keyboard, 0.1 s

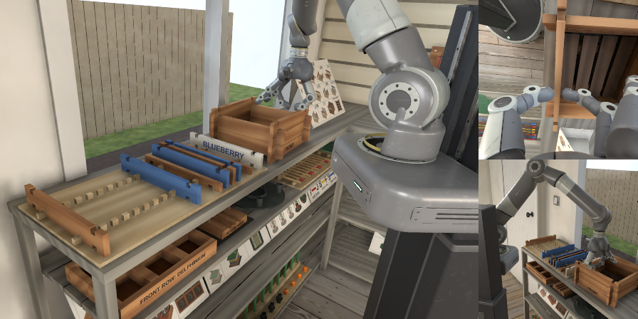R 204 286 1168, 1 100 1, -85 0 53, 12, tips 0 -19 158, 30 121 160, 0 17 161, -30 119 162. Base. Camera 448, 2 39 92, 100 -6 0

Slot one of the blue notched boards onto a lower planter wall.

> a6 r18 s5 index 0 1 -1 ring 0 2 -1
